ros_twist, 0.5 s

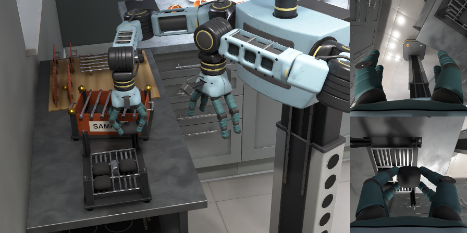R 465 -201 152, -1 -1 -100, -90 43 1, 37, tips 19 -25 130, 19 27 131, -19 26 131, -19 -25 131. L 397 109 296, 0 0 -100, 0 -100 0, 112, tips 19 66 131, 19 -66 131, -19 -66 131, -19 66 131. Base. Camera 1084 951 960, -48 -71 -51, -81 58 -4

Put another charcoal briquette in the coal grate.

right_twist: {linear: {x: 0.102, y: 0.150, z: -0.084}, angular: {x: 0.00, y: 0.00, z: 0.00}}
right_gripper: {position: 0.022}
right_thumb: {thumb_x: 0.000, thumb_y: 0.000, thumb_z: 0.000}
right_index: {index_x: 0.000, index_y: 0.000, index_z: 0.000}
right_middle: {middle_x: 0.000, middle_y: 0.000, middle_z: 0.000}
right_ring: {ring_x: 0.000, ring_y: 0.000, ring_z: 0.000}
left_twist: {linear: {x: 0.000, y: 0.002, z: 0.000}, angular: {x: 0.00, y: 0.00, z: 0.00}}
left_gripper: {position: 0.112}
left_thumb: {thumb_x: 0.000, thumb_y: 0.000, thumb_z: 0.000}
left_index: {index_x: 0.000, index_y: 0.000, index_z: 0.000}
left_middle: {middle_x: 0.000, middle_y: 0.000, middle_z: 0.000}
left_ring: {ring_x: 0.000, ring_y: 0.000, ring_z: 0.000}
cmd_vel: {linear: {x: 0.000, y: 0.000}, angular: {z: 0.000}}
